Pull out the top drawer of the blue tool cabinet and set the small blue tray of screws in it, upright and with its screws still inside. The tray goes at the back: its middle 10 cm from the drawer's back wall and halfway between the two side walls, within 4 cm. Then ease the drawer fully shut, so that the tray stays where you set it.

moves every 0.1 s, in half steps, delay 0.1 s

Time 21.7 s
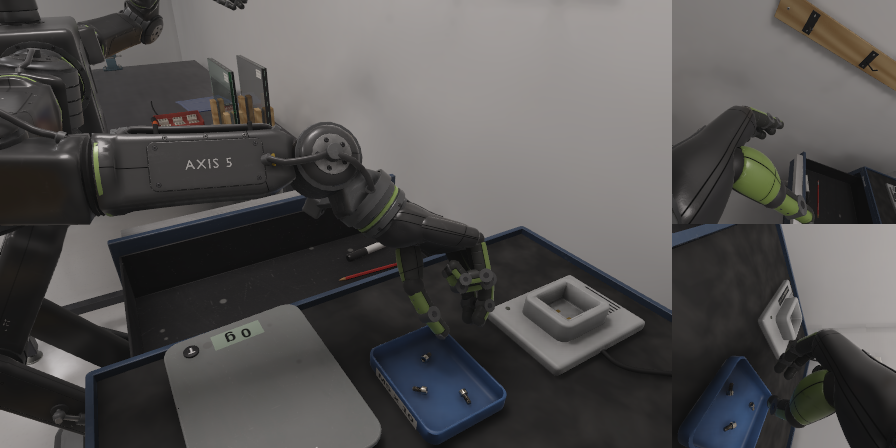C530 R530583337528580447588500547028t515526624i523568625m506568626r490540566l478539560e424535329 L434506514562548437436484425096t515512623i521394624m504394625r487393622l472396602e359528576

R508534497t500504499i500498499m500497499
R501526496t500501500i500498500m500498500r500500501l501500500
R497516497t500503500m500498500r500500501
R499508499t500500501m500499501
Rt500504499i500499500m500498499r500500499
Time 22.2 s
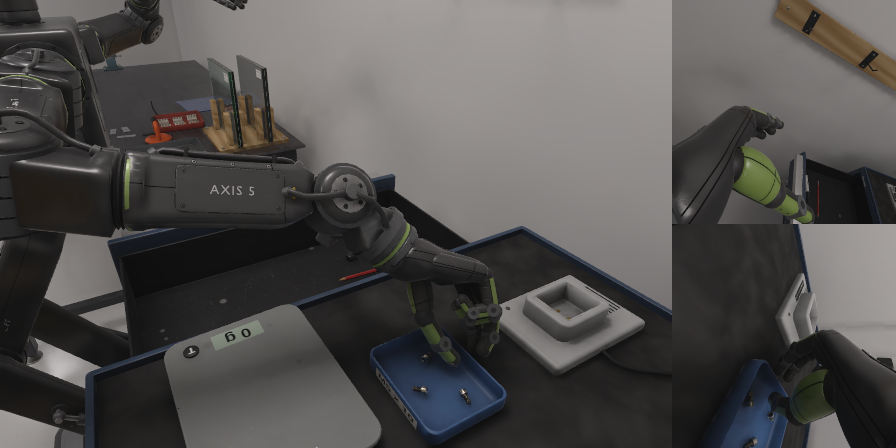C530 R533593336527580446589500546019t515531624i523564625m506564625r490540566l479539559e427535331 L434506514562548437436484425096t515512623i521394624m504394625r487393622l472396602e359528576

Rt500499500i500501500m501500500r499500500
Rt500503500i500497500m500495500r499500500
Rm500496501r500500501
Rm500495500r501500500
Rt500503501i500496501m500495500
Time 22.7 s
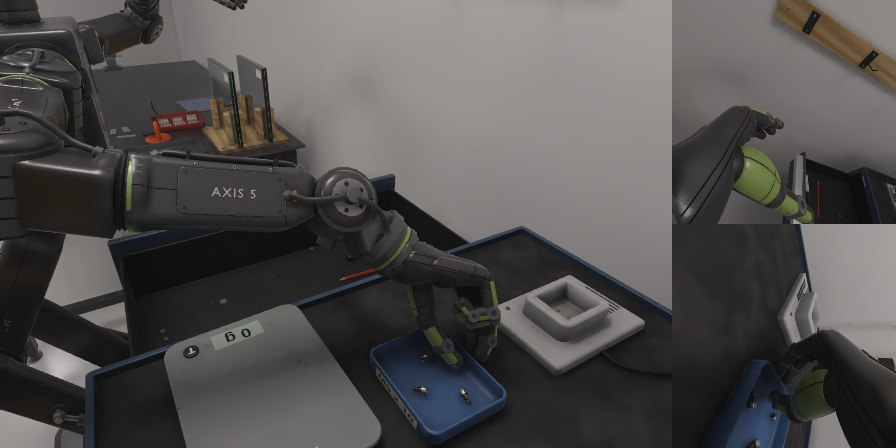C530 R533593336527580446589500546014t515533624i524562625m506560625r490540566l479539559e428535331 L434506514562548437436484425096t515512623i521394624m504394625r487393622l472396602e359528576

Rt500503501m500495500
Rt500504500i500495500m500495500
Rt500506500i500493500m500495500
Rt500506500i500493500
Rt500501499i500494499m500499499
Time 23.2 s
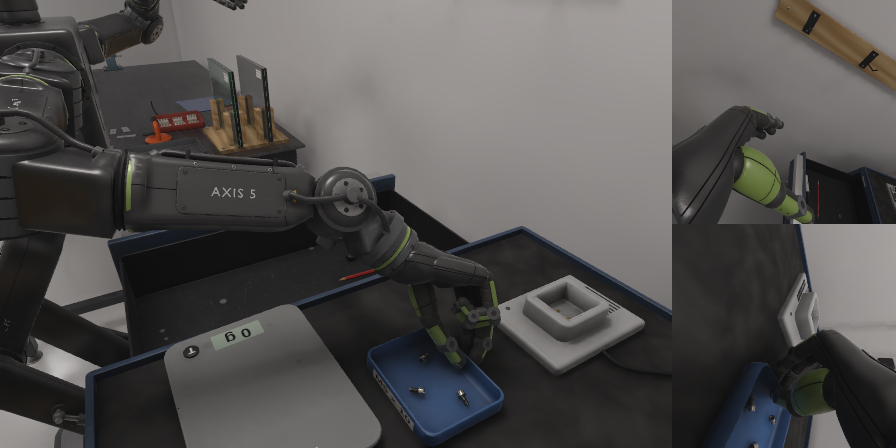C530 R533593336527580446589500546003t515537625i524556626m506553626r491540566l479539559e428535331 L434506514562548437436484425096t515512623i521394624m504394625r487393622l472396602e359528576

Rt500507497i499497498m499495497
Rt501515494i498495497m499492496r500500497l500500498
Rt502521492i498494497m499491495
Rt502519493r500500497l501500497
R496492502i498492497r500500497
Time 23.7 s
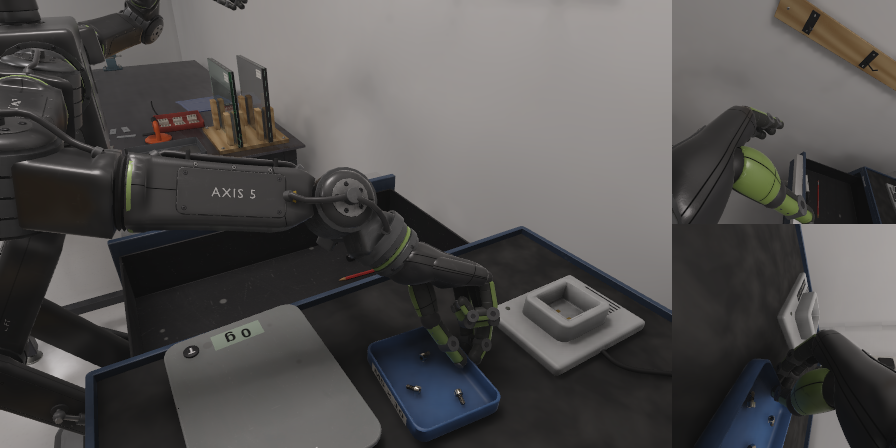C530 R533593336527580446589500546000t515539624i523553625m506552625r491540564l479539558e428535331 L434506514562548437436484425096t515512623i521394624m504394625r487393622l472396602e359528576

R496486502m499491496l501501497
R496474504r499500497
R496464507
R493458510i499491496r500500497l500500498
R491460510
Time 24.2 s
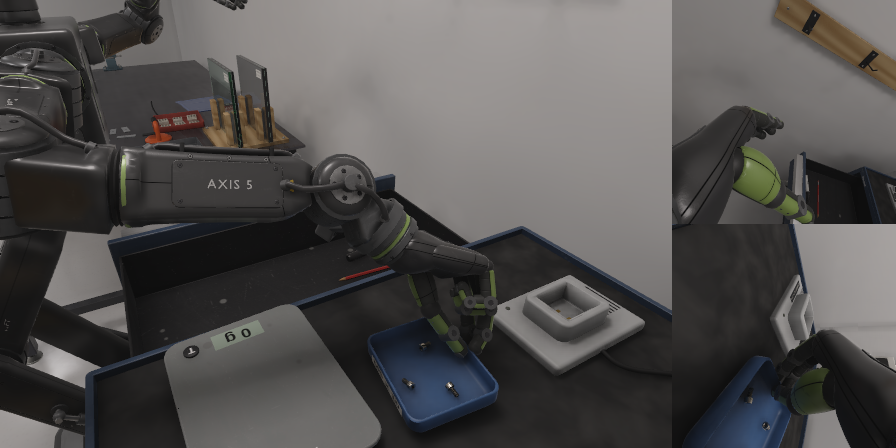C530 R533589337527580446589500546000t515540624i523554626m505551625r490540560l479540554e427535331 L434506514562548437436484425096t515512623i521394624m504394625r487393622l472396602e359528576

R492468509t501518493r500501498l500500498
R493476507
hold
R497494503r500501499l500501499
hold
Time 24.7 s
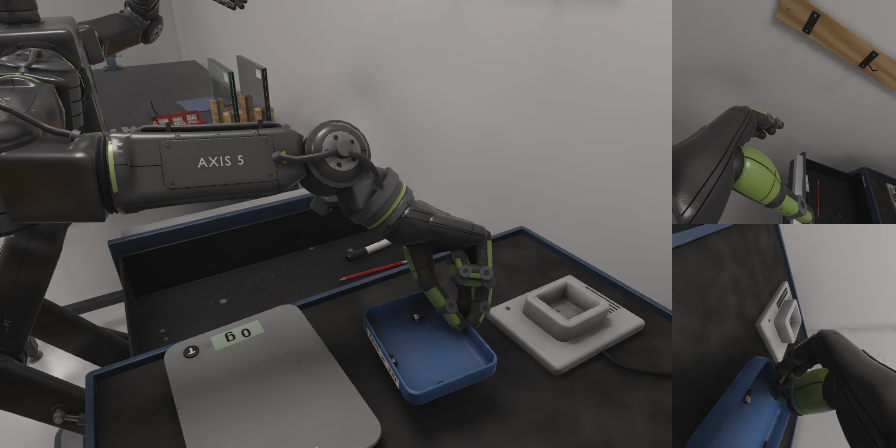C530 R532582338527580446589500546000t516539624i524553625m505551625r490541558l479540552e425535330 L434506514562548437436484425096t515512623i521394624m504394625r487393622l472396602e359529576

hold
R492496509r499501499l500501499
R487494520
R480492536
R472490551499498501500
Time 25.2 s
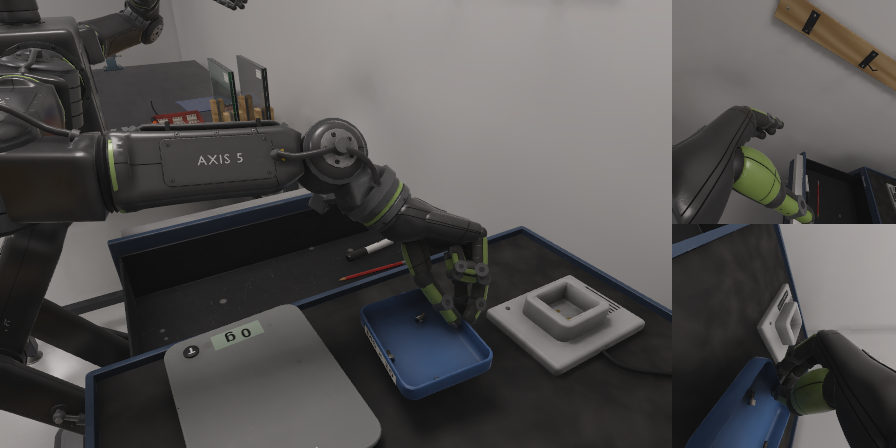C530 R530582341527580446589500546000t515539624i524553625m505551625r490542556l478542551e425534330 L434506514562548437436484425096t515512623i521394624m504394625r487393622l472396602e359528576

R465488568
R458488581
R453488590499498501500
R451486591
R451486591499498501500t500518493i498492497r500501500
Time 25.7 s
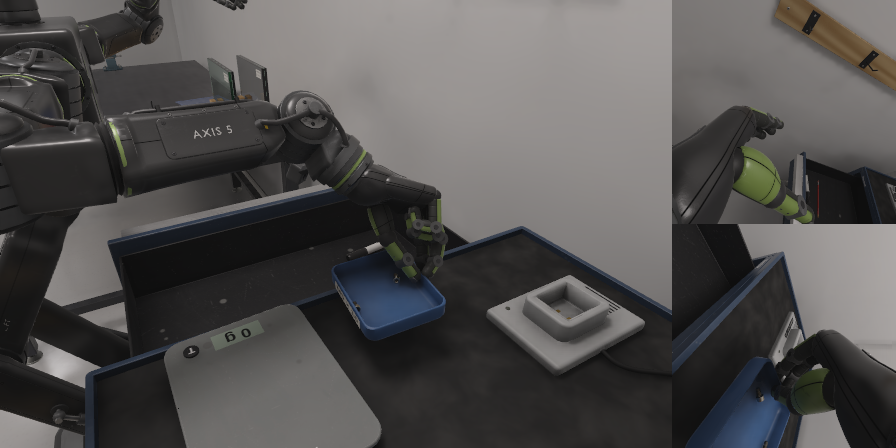C530 R520579362528579446588501548000t516539624i524553625m505551625r490542556l478542551e425534330 L434506514562548437436484425096t515512623i521394624m504394625r487393622l472396602e359529576

R451488591
R453486593497498503500
R453488593
R455494584e547502529
R459504574499498501500e544496529 Le494496500
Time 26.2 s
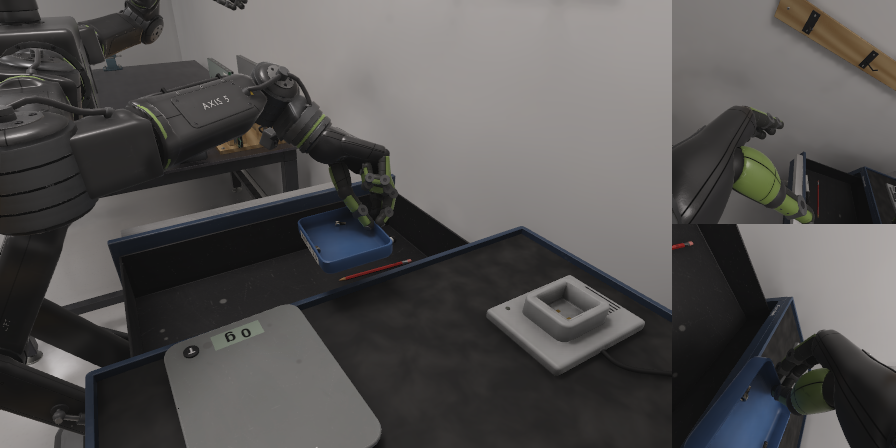C530 R508577385528579445587503549000t515540624i524554625m505551625r490543556l478542551e433536334 L434506514562548437436484425096t515512623i521394624m504394625r487393622l472396602e359528576

R469522561e541502527
R476540543499498501500e535508524
R484560526
R493574510499498501500
R497586500
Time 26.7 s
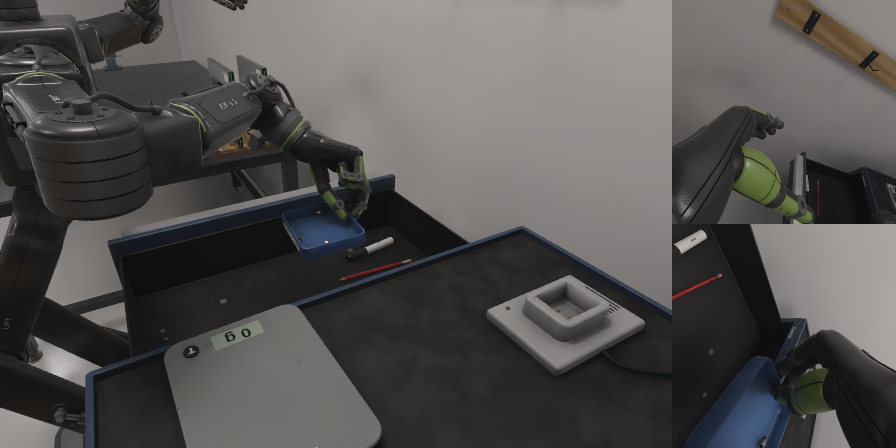C530 R501585399528579445586504550000t515540624i524554625m505551625r490543556l478542551e442537341 L434506514562548437436484425096t515512623i521394624m504394625r487393622l472396602e359528576

R499590499499498501500t499518492m501491495
R501586496
R502580491499498501500
R505574486m498493496
R508568480
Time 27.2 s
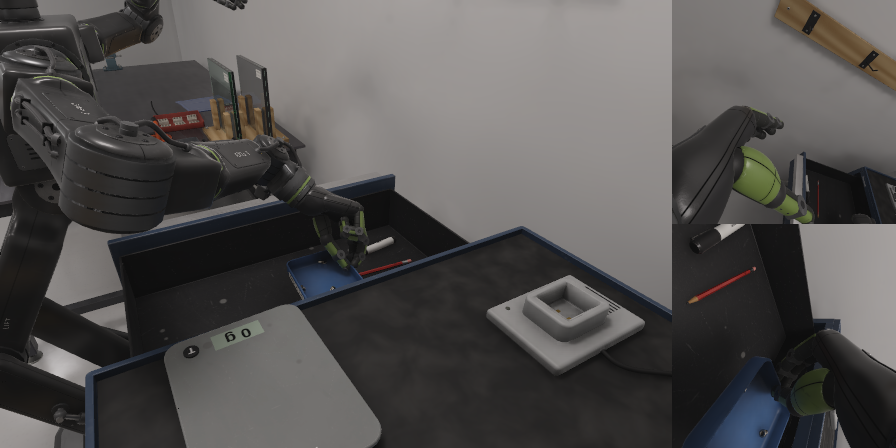C530 R502609398527578444586506551000t516539624i524553625m508551625r490543556l478542551e445542344 L434506514562548437436484425096t515512623i521394624m504394625r487393622l472396602e359528576

R510556477
R513550474
R510544474
R509536478
R506528484
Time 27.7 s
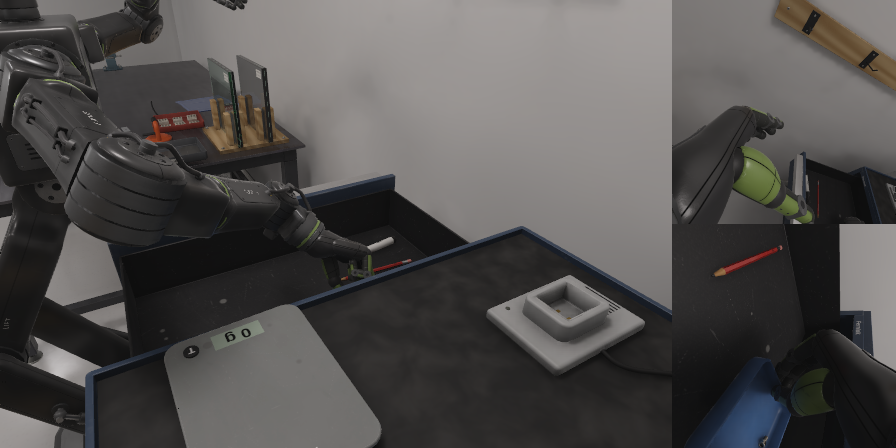C530 R505626392527578444586507551000t515539624i524553625m506551625r490543556l478542551e445546344 L434506514562548437436484425096t515512623i521394624m504394625r487393622l472396602e359528576

R504522490e506502505
R501516493
R500510497
R499506499t499518493m499491496
R497502500t499514495i499494498m500494497
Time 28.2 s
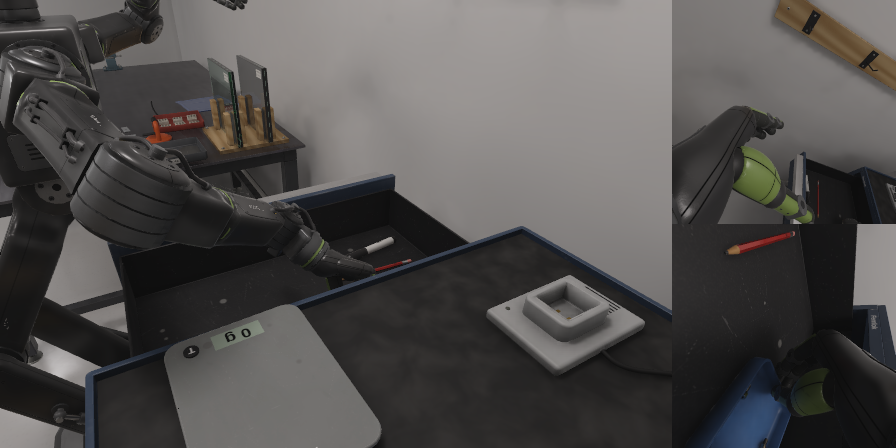C530 R506632389528578444586507551000t515539624i524553625m506551625r490543556l478542551e446547345 L434506514562548437436484425096t515512623i521394624m504394625r487393622l472396602e359528576

R497500500t500505499i500498499m500498499
Rt500499500i500501500m500501500
Rt500497500i500503500m500503500
Rt500495500i500505500m500505500
Rt500491500i500509500m500512500r500499502l500498504
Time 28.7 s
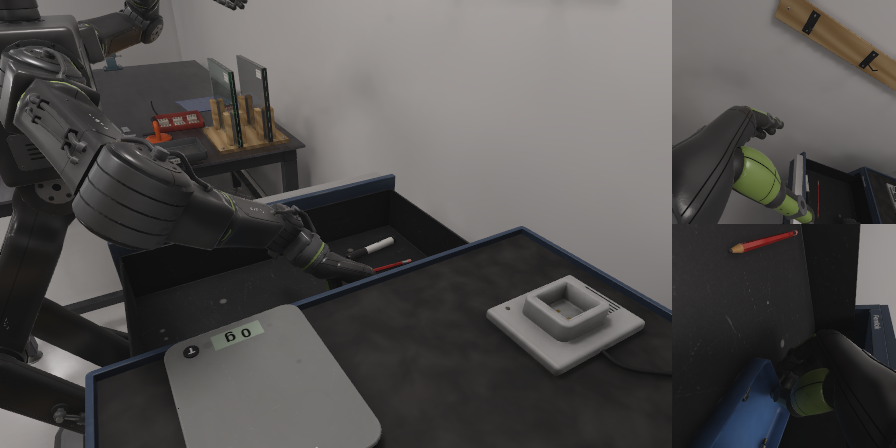C530 R506633389527578444586507551002t515537624i524555625m506553626r490543556l478542551e447548346 L434506514562548437436484425096t515512623i521394624m504394625r487393622l472396602e359528576

Rt500494500i500507500m500509500r500498506l500499503
Rr500499504l501498506
Rl501499503
Rr500498503l500500502
Rr500498504l500500502
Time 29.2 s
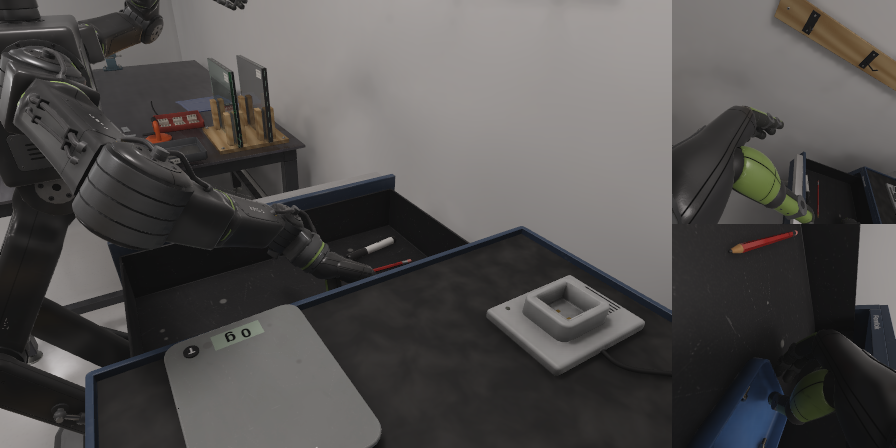C530 R506633389527578444586507551018t515530624i524563625m506563625r490541561l479539556e447548346 L434506514562548437436484425096t515512623i521394624m504394625r487393622l472396602e359528576

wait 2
Rr500501501l501500502
Rr500501501
R499498499
Rr500500501
hold
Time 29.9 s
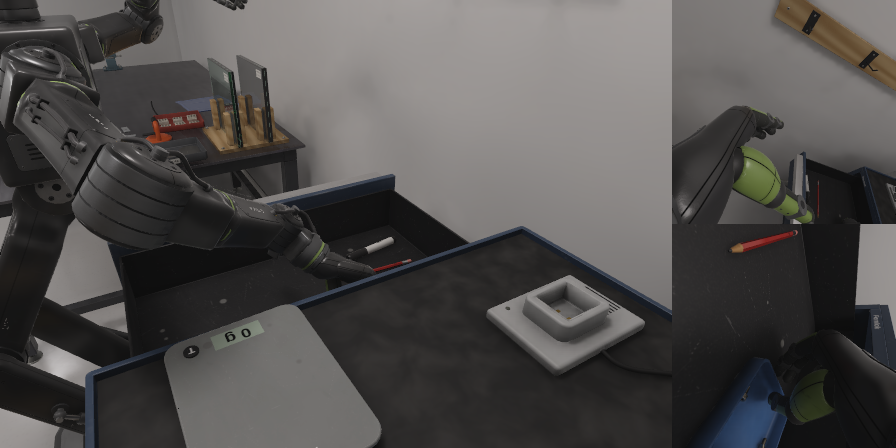C530 R507633388527578444586507551019t515530624i524563625m506563625r490540566l479539559e446548346 L434506514562548437436484425096t515512623i521394624m504394625r487393622l472396602e359528576

hold
R497492503
R496486504
R496476510
R498466517499498499500
R503456532494494497500
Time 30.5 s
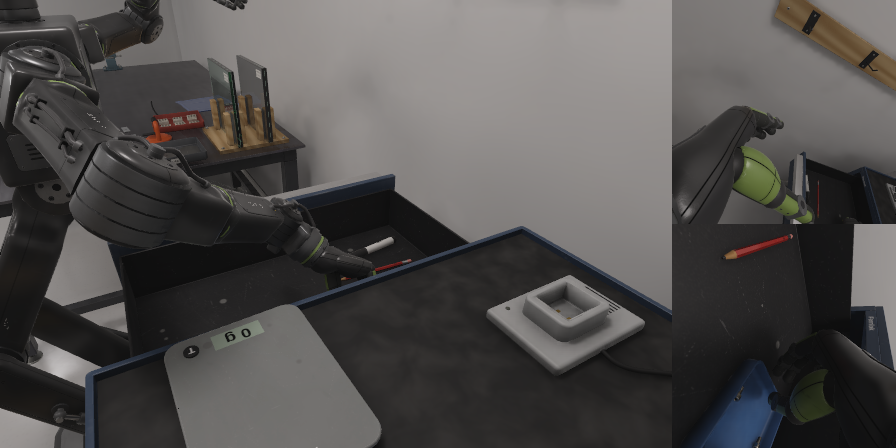C530 R506630390528578444586507551019t515530624i524563625m506563625r490540566l479539559e446547345 L434506514562548437436484425096t515512623i521394624m504394625r487393622l472396602e359528576

R509448546490492499500
R514444562487490499500
R519442571486488498500
R519440583483484498500e546496556
R518440584480484498500
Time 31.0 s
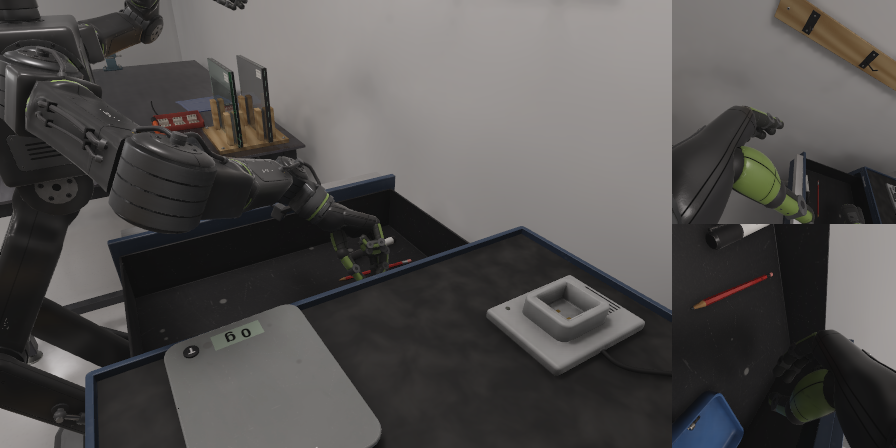C530 R511614408536570438579512560019t515530624i524563625m506563625r490540566l479539559e455546354 L434506514562548437436484425096t515512623i521394624m504394625r487393622l472396602e359528576

R513438586479484499500
R509440587477484501500t500497500i500503500m500503500
R502442592476484502500
R497444592475484504500t500495500i500506500m500506500
R491446592475484507500t500494500i500507500m500507500e535478598
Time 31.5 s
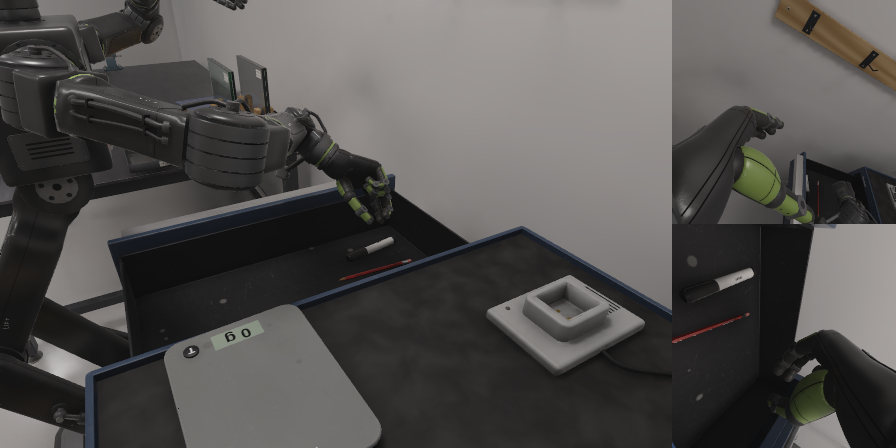C530 R514598432545556431569528567025t515527624i524567625m506567625r490540566l479539559e466544376 L434506514562548437436484425096t515512623i521394624m504394625r487393622l472396602e359528576

R484450591476486508500i500505500m500505500e528476599
R474458593475486510500t500493500i500507500m500507500e521478604
R467464595474486514500i500504500m500504500
R461470592472488515500t500495500i500505500m500505500
R451474591474488517500t500497500
